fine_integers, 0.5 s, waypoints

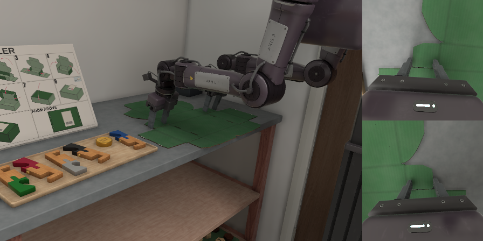R 548 -171 16, 25 6 -97, -1 -100 -6, 56. L 550 145 17, 27 -7 -96, -1 -100 7, 55. Base. Camera -249 976 422, 60 -73 -32, -75 -66 8
54788,-17116,1616,-30575,345,-3868,5556,55017,14457,1675,30387,1,4138,5512,0,0,0

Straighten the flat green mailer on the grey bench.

54637,-15305,5276,-30405,433,-3974,6557,55122,12524,5134,30303,-106,3977,6610,-1,7,8
